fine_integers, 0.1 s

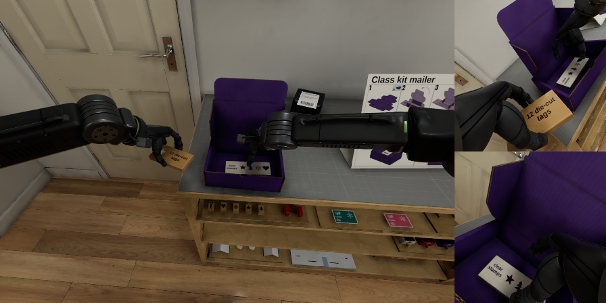R 553 -10 92, -2 22 -97, 99 11 0, 67, tips 12 -1 104, 20 79 105, 6 79 105, -8 33 54, -18 33 48. L 480 199 138, -6 -17 -98, -95 32 0, 51, tips 13 -8 105, 19 -72 105, 5 -72 105, -9 -36 47, -18 -35 43. Base. Head 6 46. Camera 134 10 530, 69 7 -72, 11 -99 0
55303,-1013,9180,-19815,-22076,-2302,6717,1215,-71,10435,2003,7909,10536,575,7901,10514,-845,3289,5419,-1803,3306,4815,47957,19921,13777,17401,-24374,1566,5065,1289,-839,10457,1924,-7170,10525,540,-7157,10516,-869,-3586,4694,-1830,-3474,4266,0,0,0,1053,8032

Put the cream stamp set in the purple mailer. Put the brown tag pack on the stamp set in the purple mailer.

52749,-1695,11721,-19107,-22640,-2201,6724,1219,-34,10433,1994,7861,10530,571,7918,10515,-845,3389,5519,-1803,3306,4915,48024,18417,13599,17408,-24378,1555,3624,1342,-2383,10281,1883,-6454,10456,556,-6254,10346,-900,-3530,4668,-1794,-3475,4258,-2,-7,1,1050,8032
